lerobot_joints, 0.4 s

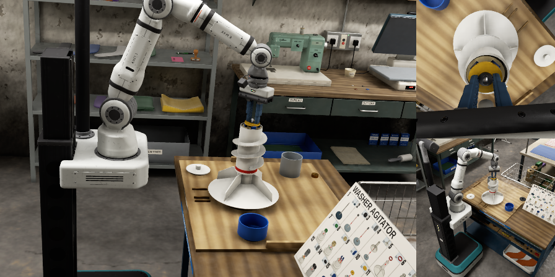R joints 12 13 105 0 62 -59, 520 -101 323, 0 0 -100, -73 69 0, 21. Torso joints 513. Base. Camera 88 -1752 917, 16 91 -37, 99 -13 9
{"j1.pos": 12.5, "j2.pos": 12.9, "j3.pos": 104.8, "j4.pos": 0.1, "j5.pos": 62.3, "j6.pos": -59.1, "grip.pos": 20, "t1.pos": 513.1, "forward.pos": 0.0, "left.pos": 0.0, "turn_left.pos": 0.0}

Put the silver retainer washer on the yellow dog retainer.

{"j1.pos": 12.6, "j2.pos": 13.2, "j3.pos": 104.6, "j4.pos": 0.4, "j5.pos": 62.6, "j6.pos": -59.4, "grip.pos": 30, "t1.pos": 513.0, "forward.pos": 0.1, "left.pos": 0.0, "turn_left.pos": 0.0}
